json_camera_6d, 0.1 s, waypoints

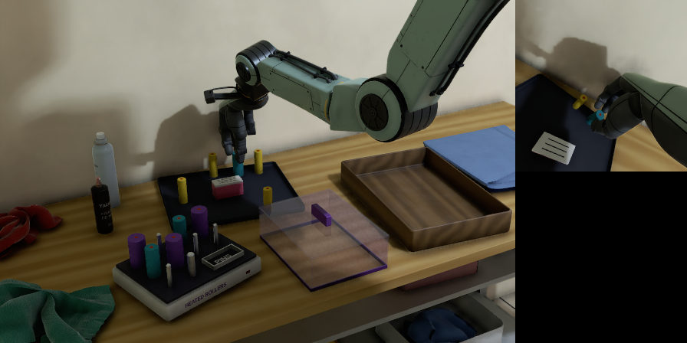R -46 -45 1529, 3 90 44, -30 -41 86, 26, tips 20 33 149, 31 77 150, 8 79 150, -13 48 80. Base. Camera 691, -3 -90 -44
{"arm": {"position": [-0.046, -0.045, 1.529], "rotation": [-0.954, 0.160, -0.255, -0.299, -0.408, 0.863], "gripper": 0.026, "thumb": [0.020, 0.033, 0.149], "index": [0.031, 0.077, 0.150], "middle": [0.008, 0.079, 0.150], "ring": [-0.013, 0.048, 0.080]}, "base": [0.000, 0.000, 0.000]}

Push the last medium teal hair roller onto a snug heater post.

{"arm": {"position": [-0.045, -0.038, 1.533], "rotation": [-0.953, 0.162, -0.255, -0.300, -0.405, 0.864], "gripper": 0.017, "thumb": [0.020, 0.037, 0.149], "index": [0.031, 0.070, 0.150], "middle": [0.008, 0.074, 0.150], "ring": [-0.013, 0.048, 0.079]}, "base": [0.000, 0.000, 0.000]}
